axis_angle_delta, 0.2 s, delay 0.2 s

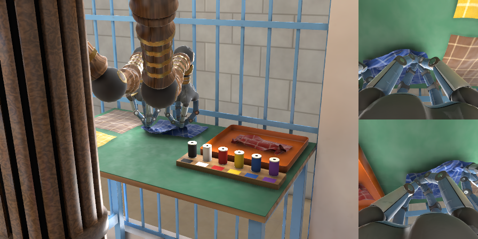R 703 83 45, 5 9 -99, 69 71 10, 0, tips 0 0 179, 14 1 172, 2 13 175, -13 2 171. L 685 241 32, 3 0 -100, -72 70 -2, 0, tips 0 6 179, 11 -1 180, 0 -10 179, -13 -4 179. Base. Camera -643 -751 618, 80 50 -33, 52 -85 -2

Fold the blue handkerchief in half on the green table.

right position: 0.4 0.0 0.2; rotation: -1.00 0.08 0.00 0.9; thumb: 0.0 2.5 -1.7; index: -1.9 -0.1 -1.3; middle: -0.2 -2.8 -2.0; ring: 1.4 -0.2 -1.0
left position: 1.4 0.0 1.3; rotation: 0.10 -0.99 0.01 1.3; thumb: 0.0 -2.6 -1.8; index: -3.9 0.1 -3.0; middle: 0.0 3.7 -2.9; ring: 3.6 0.4 -2.8
base: 0.0 0.0 0.0
